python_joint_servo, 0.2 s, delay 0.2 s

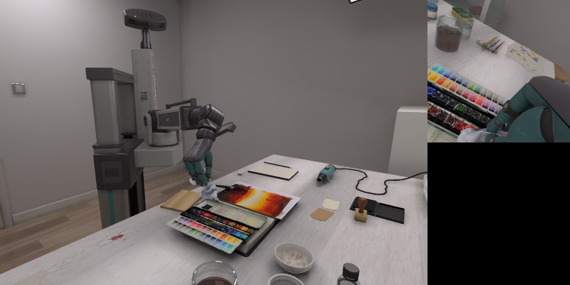R joints 63 97 27 148 73 -102, 243 -573 121, 17 -16 -97, -69 -73 0, 0, tips 16 41 122, 22 53 121, 4 49 124, -12 47 120, -28 50 106. Torso joints 504. Camera 211 -1247 383, 9 98 -20, 100 -9 0
arm.servo_j([1.103, 1.685, 0.027, 2.584, 1.280, -1.784])
arm.gripper.move(0.000)
arm.move_thumb(0.016, 0.041, 0.122)
arm.move_index(0.022, 0.053, 0.121)
arm.move_middle(0.004, 0.049, 0.124)
arm.move_ring(-0.012, 0.047, 0.120)
arm.move_little(-0.028, 0.050, 0.106)
torso.move(0.504)

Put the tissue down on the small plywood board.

arm.servo_j([1.064, 1.676, 0.026, 2.469, 1.442, -1.463])
arm.move_thumb(0.017, 0.059, 0.115)
arm.move_index(0.021, 0.045, 0.117)
arm.move_middle(0.005, 0.043, 0.120)
